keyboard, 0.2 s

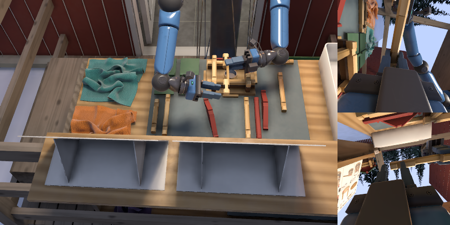R 108 1160 889, 96 26 -6, 5 2 100, 34. L 162 1164 1029, -98 -4 -19, 4 -100 1, 19. Base. Camera 1366, -6 82 57, 100 7 0

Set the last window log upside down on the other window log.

R> a15 f6 w4 k4 q4 j5 L> x19
